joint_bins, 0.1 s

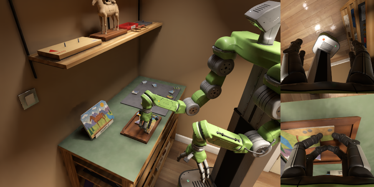R joints -1 8 22 85 117 148 68, 526 -202 852, 5 -4 -100, 62 79 0, 22, tips 19 -19 147, 18 20 147, -18 6 142, -18 -6 142. L joints -4 -47 75 90 108 161 -129, 357 181 908, 0 0 -100, 49 -87 0, 126, tips 18 74 147, 18 -74 147, -18 -74 147, -18 74 147. Torso joints 711. Base. Camera 715 683 1680, -14 -84 -52, -99 16 1

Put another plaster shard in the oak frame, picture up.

128 128 129 128 127 129 127 15 128 125 129 128 132 130 128 131 129 128 125 129 128 128 128 128 128 128 128 255 128 128 128 128 128 128 128 128 128 128 128 128 128 128 128 128
